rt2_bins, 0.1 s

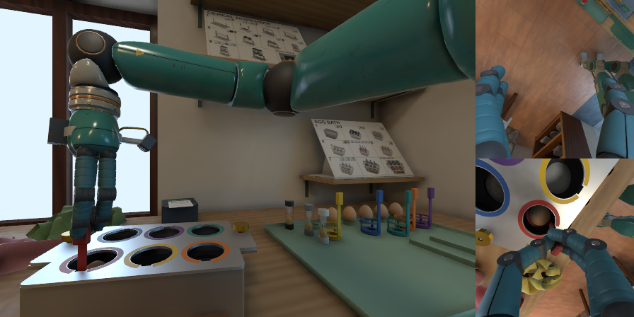R 488 -115 147, -12 7 -99, -99 2 12, 0, tips 0 -8 144, 12 -1 142, -12 10 147. L 246 470 242, 0 0 -100, 0 -100 0, 126, tips 0 75 145, 12 -74 147, -12 -74 147. Base. Head -46 0. Camera 167 -65 232, 70 -72 0, -72 -70 0

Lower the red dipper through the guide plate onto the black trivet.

0 128 128 128 128 128 126 255 128 125 130 128 130 130 128 130 129 128 128 128 128 128 128 0 128 128 128 128 128 128 128 128 128 128 128 128 128 128
